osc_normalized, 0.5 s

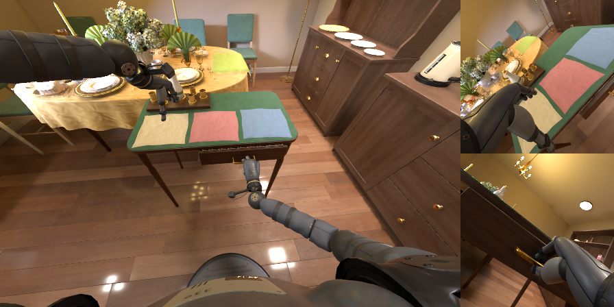R 593 -132 714, 80 -1 -59, 59 -1 80, 0, tips 16 43 123, 24 51 125, 6 48 122, -10 43 56, -22 42 51. L 642 160 1022, -1 0 -100, -97 26 0, 96, tips 15 12 123, 21 -106 124, 4 -106 125, -13 -107 122, -28 -104 102. Base. Head -6 50. Camera 130 -8 1349, 64 -7 -77, -11 -99 0

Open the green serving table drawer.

[-0.305, 0.003, 0.000, 0.000, 0.000, 0.000, 1.00, -0.005, 0.003, 0.010, 0.001, -0.006, -0.002, 0.000, 0.000, 0.000, 0.000, 0.000, 0.000, 0.000, 0.000, 0.000, 0.000, 0.000, 0.000, 0.000, 0.000, 0.000, -1.00, 0.000, 0.000, 0.000, 0.000, 0.000, 0.000, 0.000, 0.000, 0.000, 0.000, 0.000, 0.000, 0.000, 0.000, 0.000, 0.000, 0.000, 0.000, 0.000, 0.000]
